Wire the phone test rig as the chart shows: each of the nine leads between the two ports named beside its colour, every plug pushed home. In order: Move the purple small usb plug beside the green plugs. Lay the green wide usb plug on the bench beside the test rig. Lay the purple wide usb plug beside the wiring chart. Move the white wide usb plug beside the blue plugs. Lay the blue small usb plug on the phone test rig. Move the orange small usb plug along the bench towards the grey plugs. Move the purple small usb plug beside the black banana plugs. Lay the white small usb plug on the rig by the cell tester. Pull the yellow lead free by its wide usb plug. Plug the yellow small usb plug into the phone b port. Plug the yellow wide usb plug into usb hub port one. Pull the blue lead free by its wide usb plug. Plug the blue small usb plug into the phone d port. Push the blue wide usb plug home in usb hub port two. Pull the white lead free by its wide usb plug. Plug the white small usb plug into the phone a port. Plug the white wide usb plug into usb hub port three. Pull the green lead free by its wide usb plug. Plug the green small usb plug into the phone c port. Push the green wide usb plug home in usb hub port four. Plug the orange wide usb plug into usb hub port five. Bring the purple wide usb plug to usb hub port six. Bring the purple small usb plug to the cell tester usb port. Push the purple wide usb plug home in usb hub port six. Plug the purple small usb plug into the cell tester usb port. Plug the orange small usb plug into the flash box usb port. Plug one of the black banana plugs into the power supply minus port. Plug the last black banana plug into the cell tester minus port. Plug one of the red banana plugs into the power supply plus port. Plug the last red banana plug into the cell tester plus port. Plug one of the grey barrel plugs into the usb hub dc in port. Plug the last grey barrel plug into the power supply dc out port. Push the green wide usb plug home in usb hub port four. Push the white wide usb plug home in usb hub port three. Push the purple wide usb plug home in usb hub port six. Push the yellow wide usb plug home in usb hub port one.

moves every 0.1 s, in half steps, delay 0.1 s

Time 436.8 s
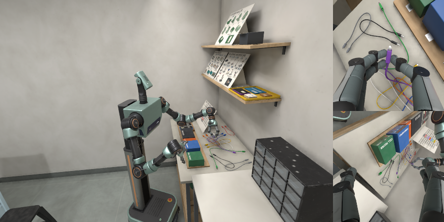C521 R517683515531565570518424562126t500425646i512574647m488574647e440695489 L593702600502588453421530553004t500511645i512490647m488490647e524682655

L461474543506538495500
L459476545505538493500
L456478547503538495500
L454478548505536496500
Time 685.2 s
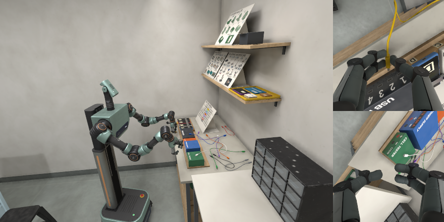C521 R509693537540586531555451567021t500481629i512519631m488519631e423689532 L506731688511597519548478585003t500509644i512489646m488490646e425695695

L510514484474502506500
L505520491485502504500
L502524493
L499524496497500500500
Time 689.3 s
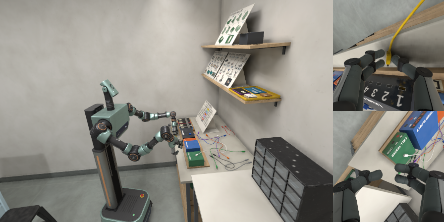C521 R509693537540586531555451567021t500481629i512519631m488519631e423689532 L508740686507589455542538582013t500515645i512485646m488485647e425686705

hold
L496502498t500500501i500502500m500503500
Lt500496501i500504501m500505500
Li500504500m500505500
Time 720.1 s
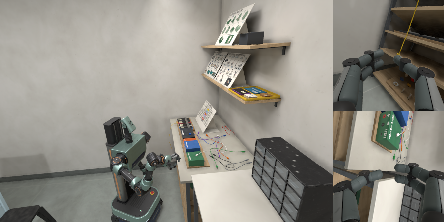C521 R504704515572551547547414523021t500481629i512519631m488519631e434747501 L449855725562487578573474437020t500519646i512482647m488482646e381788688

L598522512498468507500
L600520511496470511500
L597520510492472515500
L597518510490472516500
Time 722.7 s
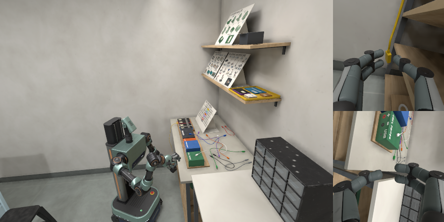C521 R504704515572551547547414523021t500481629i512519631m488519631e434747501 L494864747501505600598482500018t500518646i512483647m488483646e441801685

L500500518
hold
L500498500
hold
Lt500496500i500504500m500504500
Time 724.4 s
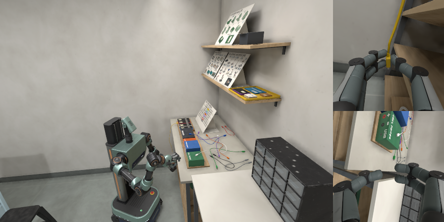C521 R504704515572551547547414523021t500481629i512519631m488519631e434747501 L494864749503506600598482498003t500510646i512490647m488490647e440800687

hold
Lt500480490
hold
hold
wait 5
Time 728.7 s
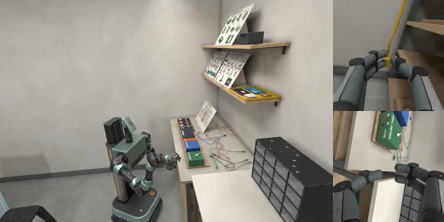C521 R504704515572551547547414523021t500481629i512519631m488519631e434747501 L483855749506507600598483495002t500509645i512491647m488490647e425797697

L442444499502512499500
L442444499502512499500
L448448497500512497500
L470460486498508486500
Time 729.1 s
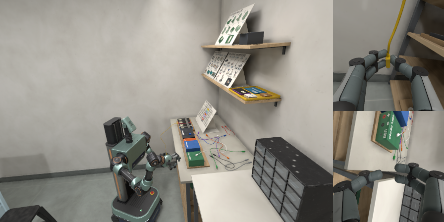C521 R504704515572551547546414523021t500481629i512519631m488519631e434747501 L472844749515507599597482487002t500509645i512491647m488490647e409787710

L494472474497502471500
L507480468496498464500
L509480467493498464500
R497498500 L510480465493500464500
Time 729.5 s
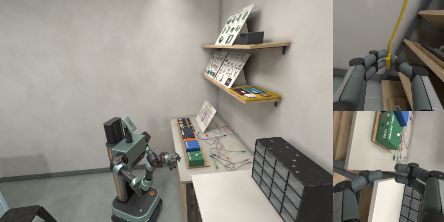C521 R504704515572551547547414523021t500481629i512519631m488519631e434747501 L470838743518507598592462486002t500509645i512491647m488490647e404784713

L510480465493500464500
L509480464492498465500
L510480465492498465500
L510478465491500464500
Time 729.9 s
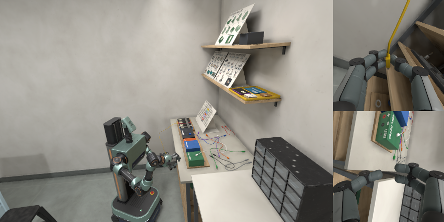C521 R504704515572551547547414523021t500481629i512519631m488519631e434747501 L473834735519508598579439489002t500509645i512491647m488490647e403785710

L509480467491500464500
L507480465491498464500
L509478467491498464500
L508478470490498466500
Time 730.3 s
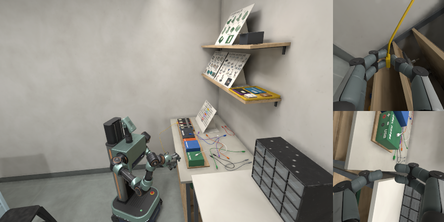C521 R504704515572551547547414523021t500481629i512519631m488519631e434747501 L475830728521509597560420495002t500509645i512491647m488490647e402788707

L508478470490498466500
L507478468491498464500
L506478469491498464500
L505476472491498464500
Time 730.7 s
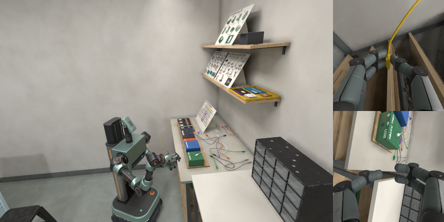C521 R504704515572551547547414523021t500481629i512519631m488519631e434747501 L477826722522511597538408502002t500509645i512491647m488490647e401790704

L505476472492498465500
L504478473492498465500
L504480476493500467500
L503484485495500478500
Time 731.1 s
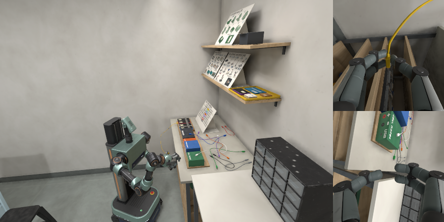C521 R504704515572551547547414523021t500481629i512519631m488519631e434747501 L478821716524512596513401509002t500509645i512491647m488490647e399792699

hold
hold
hold
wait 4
R498492501 L498494501
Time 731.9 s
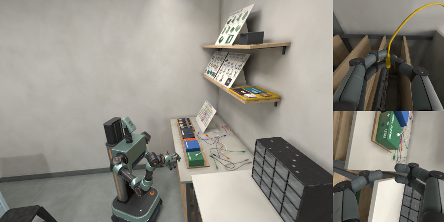C521 R504704515572551547547414523021t500481629i512519631m488519631e434747501 L478820714524512596507401510002t500509645i512491647m488490647e398793698

R498484501e500486500 L498486501e500488500
R497476500e500478500 L498478501e502478499
R497470500e497472500 L500470500499500498500e500470497
R497464500e500466500 L499464498e500466497
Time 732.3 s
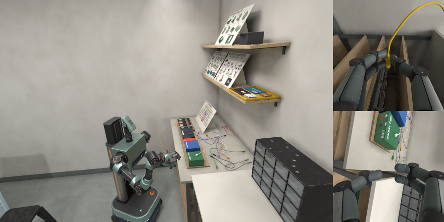C521 R504701515572551547547414523021t500481629i512519631m488519631e434744501 L478817715524512596507401510002t500509645i512491647m488490647e398790698

R498456501e501460502 L500456500e500460500
R498452501e503454500 L498452501e501458502
R498444501e504448502 L498444501e501454504
R497448500e503450500 L497450500e501456502
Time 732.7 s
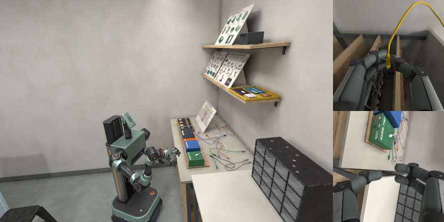C521 R504692515572551547547414523021t500481629i512519631m488519631e434736501 L478807714525512596507401511002t500509645i512491647m488490647e398782698

R497456500e500458500 L498456501e502460499
R498458501e500460500 L500458500e500458497
R498456501e500458500 L500456500e502458499
R498452501e500454500 L500452500e502456499
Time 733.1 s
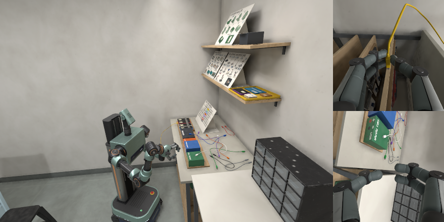C521 R504682515572551547547414523021t500481629i512519631m488519631e434726501 L478798714525512596507401511002t500509645i512491647m488490647e398773699

R497452500e500454500 L498452501e500456500
R497456500e500458500 L498456501e500456497
R497456500e500458500 L497456500e500458497
R498458501e500460500 L499458498e500460497
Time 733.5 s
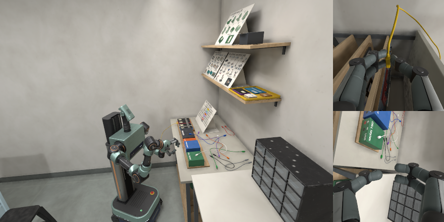C521 R504673515572551547547414523021t500481629i512519631m488519631e434716501 L478788715525512596507401511002t500509645i512491647m488490647e398763699

R498454501e501456502 L498456501e502460499
R498454501e500458500 L498456501e502458499
R497452500e500454500 L498454501e500456500
R497454500e500456500 L498454501e502456499
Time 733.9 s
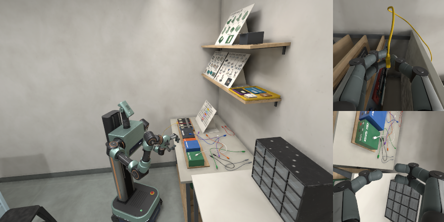C521 R504664515572551547547414523021t500481629i512519631m488519631e434707501 L478779714524512596507401511002t500509645i512491647m488490647e398754699

R497456500e500458500 L500456500e500458497
R497456503e500458500 L500456500e500460497
R498456501e500458500 L498456501e500458497
R498454501e500456500 L498454501e500458500
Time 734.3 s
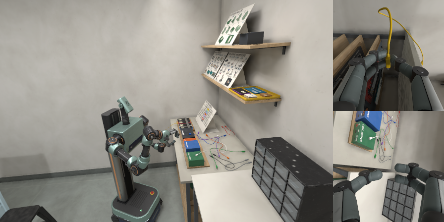C521 R504654515572551547547414523021t500481629i512519631m488519631e434698501 L478770714525512596507401511002t500509645i512491647m488490647e398745699

R497454500e500456500 L497456500e500458497
R496454501e500456500 L497454500e502458499
R497458500e500460500 L498458501e502460499
R498456501e500458500 L498456501e502460499
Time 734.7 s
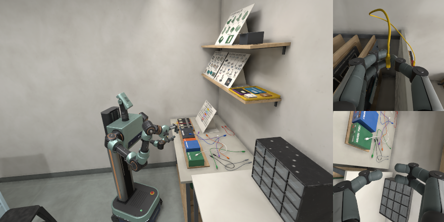C521 R504645515572551547547414523021t500481629i512519631m488519631e434689501 L478761714524512596507401511002t500509645i512491647m488490647e398736699

R498454501e500456500 L500456500e502458499
R497456503e500458500 L498456501e500458497
R497454500e500456500 L498454501e502458499
R497456500e500458500 L498456501e502458499
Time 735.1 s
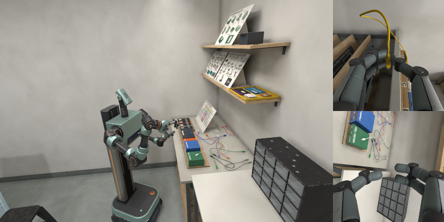C521 R504636515572551547547414523021t500481629i512519631m488519631e434680501 L478752714525512596507401511002t500509645i512491647m488490647e398727699

R497456500e500458500 L498458501e500460497
R498458501e500460500 L497458500e500460497
R498456501e500458500 L497456500e500460497
R497456503e500458500 L498458501e502460499
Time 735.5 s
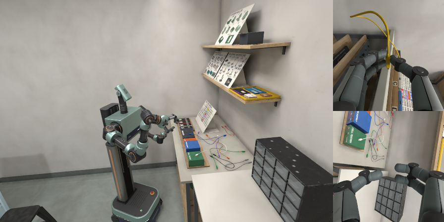C521 R504627515572551547547414523021t500481629i512519631m488519631e434671501 L478743714524512596507401511002t500509645i512491647m488490647e398718699

R496454501e500458500 L500456500e502458499
R497458500e500460500 L500458500e502460496
R497466500e497466500 L498466501e501462494
R498472501e497474500 L498472501e499466493
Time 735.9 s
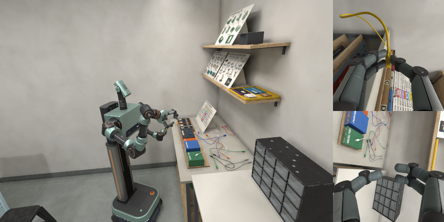C521 R504619515572551547547414523021t500481629i512519631m488519631e434662501 L478734714525512596507401511002t500509645i512491647m488490647e398709699

R498480501e498482501 L497480500e501478494
R497488500 L497488500e500490497
hold
hold
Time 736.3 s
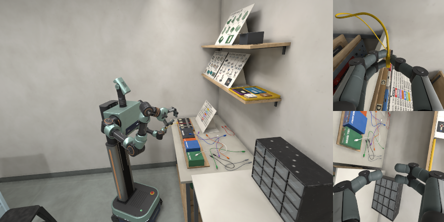C521 R504616515572551547547414523021t500481629i512519631m488519631e434658501 L478731714524512596507401511002t500509645i512491647m488490647e398704698

hold
L525482474497500497500
L552466444495500497500
L561454426495498497500
L555452426496498498500
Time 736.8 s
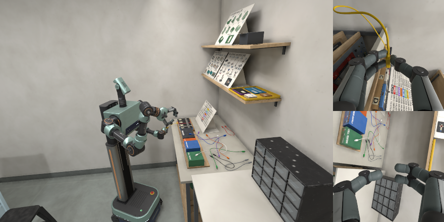C521 R504615515572551547546414523021t500481629i512519631m488519631e434658501 L484728709525514596506401513002t500509645i512491647m488490647e401708692

L558466429500498500500
L564488433504498502500
L565512446505502503500
L558530460505504503500
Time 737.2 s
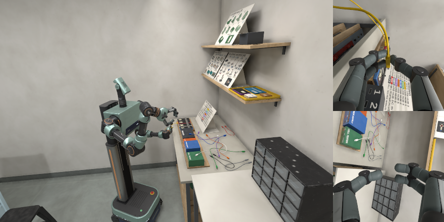C521 R504616515572551547547414523021t500481629i512519631m488519631e434658501 L496722694522514596505401513002t500509645i512491647m488490647e412716672

L540542480503504500500
L525542495
L511528504
hold
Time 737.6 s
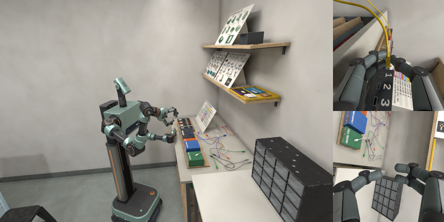C521 R504616515572551547547414523021t500481629i512519631m488519631e434658501 L506730688524512596507401510002t500509645i512491647m488490647e420718665

hold
hold
hold
hold
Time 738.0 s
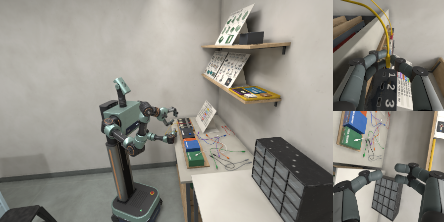C521 R504615515572551547547414523021t500481629i512519631m488519631e434658501 L507731688524512596507401511002t500509645i512491647m488490647e420718665

hold
L510504499
L523508499500502500500
L530510501
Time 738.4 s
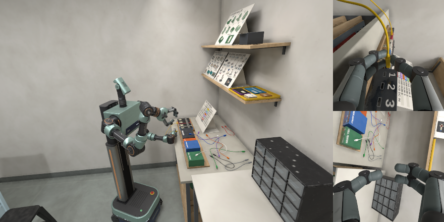C521 R504615515572551547547414523021t500481629i512519631m488519631e434658501 L507731688525512596507401511002t500509645i512491647m488490647e421718665

L525510502500502500500
L514506501
hold
hold
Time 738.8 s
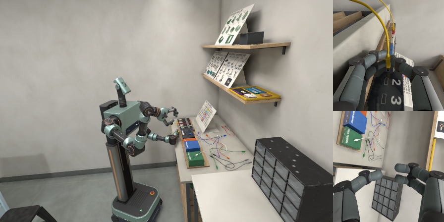C521 R504616515572551547547414523021t500481629i512519631m488519631e434658501 L513734688526512596507401510002t500509645i512491647m488490647e425718665

hold
hold
hold
hold
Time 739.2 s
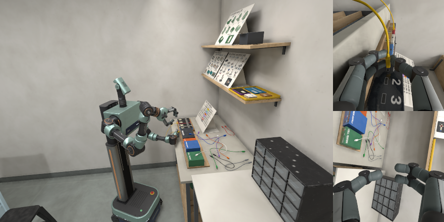C521 R504615515572551547546414523021t500481629i512519631m488519631e434658501 L513733688526512596507401510002t500509645i512491647m488490647e425718665

L501498502
L503500500500498500500
L506498501496498501500
L508498501493500501500
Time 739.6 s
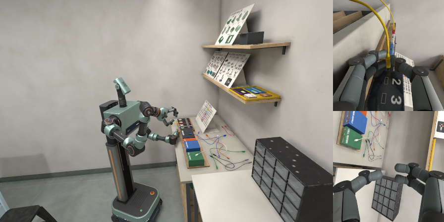C521 R504615515572551547547414523021t500481629i512519631m488519631e434658501 L513734688525512596507401510002t500509645i512491647m488490647e426718665

L510496502498504501500
L510498502504508505500
L511496504497510505500
L514494504487510506500
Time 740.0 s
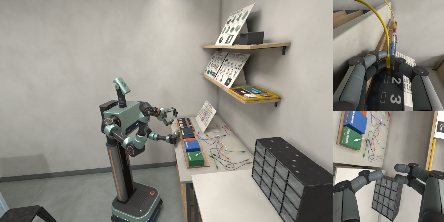C521 R504615515572551547546414523021t500481629i512519631m488519631e434658501 L514733688527514595509401512002t500509645i512490647m488490647e427718665

L511496504493508504500
L505500503503506500500
hold
L507500502503502500500
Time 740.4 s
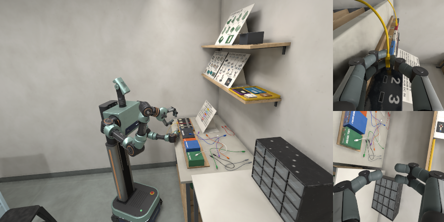C521 R503615515572551547546414523021t500481629i512519631m488519631e434658501 L515733689531518593512402515002t500509645i512490647m488489647e425717667

hold
hold
hold
hold
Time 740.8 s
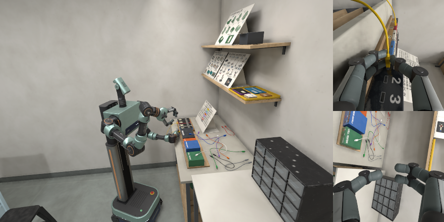C521 R504615515572551547546414523021t500481629i512519631m488519631e434658501 L515733689531517594513402514002t500509645i512490647m488490647e425717667

L510498502494504502500
L513496503490508503500
L514496504488508505500
L515496503490508503500
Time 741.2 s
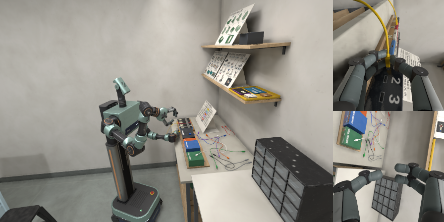C521 R503615515572551547546414523021t500481629i512519631m488519631e434658501 L515733689532521593515402517002t500509645i512490647m488489647e424717668

L510498502497506500500
L507500502504504499500
L505500503
hold
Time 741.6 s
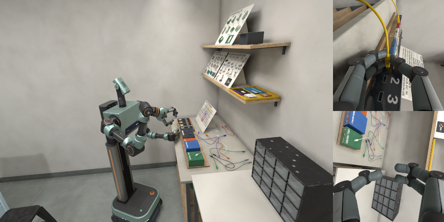C521 R503615515572551547546414523021t500481629i512519631m488519631e434658501 L515733689534523591517403518002t500509645i512490647m488489647e423717669

L507500502502502499500
hold
hold
L503500500505496496500
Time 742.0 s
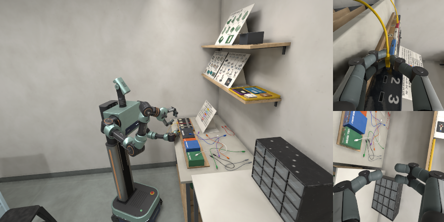C521 R504615515572551547546414523021t500481629i512519631m488519631e434658501 L515733689534522592517403517002t500509645i512490647m488489647e423717669

L500502497512492495500
L500504497513490494500
L500502497512490495500
L503500497507494496500
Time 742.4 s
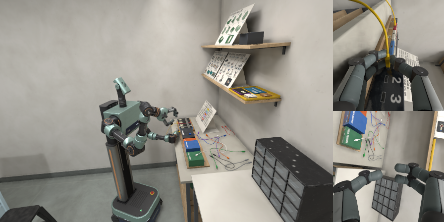C521 R504616515572551547547414523021t500481629i512519631m488519631e434658501 L514733688530515594513402512002t500509645i512490647m488490647e425718666

L504498499503496497500
L508498501497498500500
L510498499494500502500
L513498500498502501500
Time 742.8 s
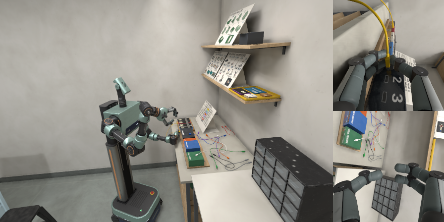C521 R504615515572551547546414523021t500481629i512519631m488519631e434658501 L515733688526512596511401509002t500509645i512490647m488489647e428718665

L513500500506502501500
L510500499
L506498501497502500500
hold
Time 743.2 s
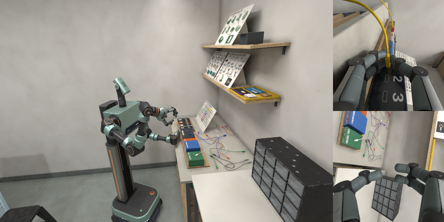C521 R503615515572551547546414523021t500481629i512519631m488519631e434658501 L515733688526511596512401508002t500509645i512490647m488489647e428718664

hold
hold
hold
L508498501500502503500
L511498501498504504500
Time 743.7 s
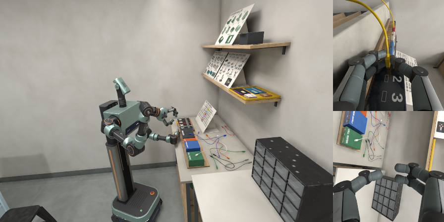C521 R504615515572551547546414523021t500481629i512519631m488519631e434658501 L515733688526513596512401510002t500509645i512490647m488489647e428718665

L514498501495504504500
L517498502494504502500
L518498500500504503500
L520502499506504501500
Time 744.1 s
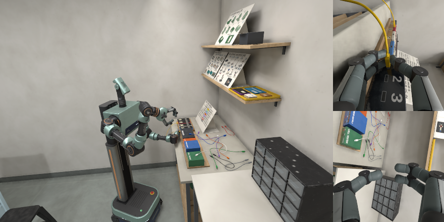C521 R503615515572551547546414523021t500481629i512519631m488519631e434658501 L515733688526516595515402512002t500509645i512490647m488489647e428717665

L518502500
L516500500496502498500
hold
hold
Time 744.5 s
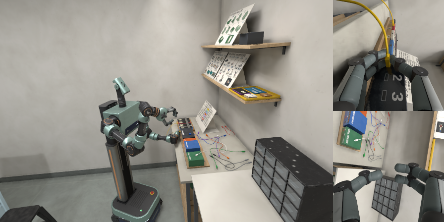C521 R503615515572551547546414523021t500481629i512519631m488519631e434658501 L516733688527515595517402510002t500509645i512490647m488490647e429717665

hold
L508500501500500497500
L503500500502500499500
L497500500
L494500499
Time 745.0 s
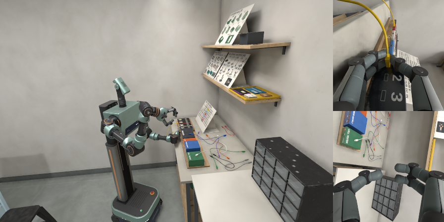C521 R504615515572551547546414523021t500481629i512519631m488519631e434658501 L516733688526515595517402511002t500509645i512490647m488490647e429717665

L493500501
hold
hold
R494500502500498500500t500498500i500501500m500501500 L497498500t500484491i500515493m500514493
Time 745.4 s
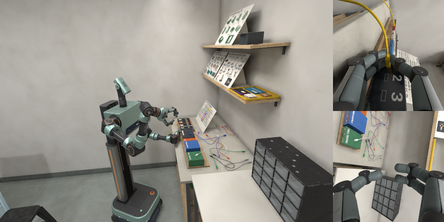C521 R504616515572551547547414523021t500481629i512519631m488519631e434658501 L516733688527515595516402511002t500509645i512490647m488490647e428718665

R491504502 L499498498t500494496i500506496m500506496
R491506502501498502500m500501500 L497498497493500501500t500505500i500497499m500497499
R493506501501498502500 L498496494484500500500t500509501i500493500m500494500
R493506501501496502500 L495492488476500499500t500509501i500493500m500493500
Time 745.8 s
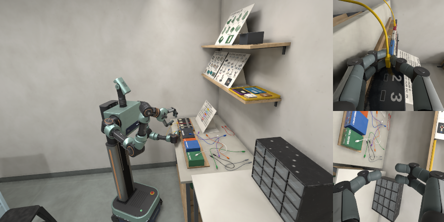C521 R503617515571552548547415523024t500479629i512520631m488520631e433659501 L516733688526518595516402514006t500512645i512488646m488488646e428718665

R493506501 L493488482469500500500m500493500
R493506501501498502500 L489482478466500500500t500502500i500498500m500497500
R491506502501498502500 L490474475465500498500
R491506502501496502500 L485458482476500499500t500499500m500501500
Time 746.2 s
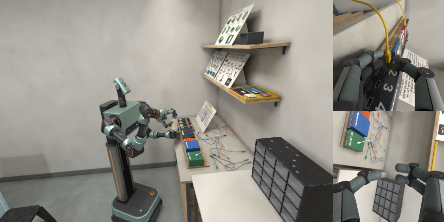C521 R502618515569552550547415523024t500479629i512520631m488520631e432660500 L515731684527539588516408535019t500519646i512483646m488482647e428717666

R491506502 L484440490487500497500
R493506501501498502500 L485432497489502493500
R493506501501498502500 L493430501487504487500
R491506502501496502500 L505438503485508482500
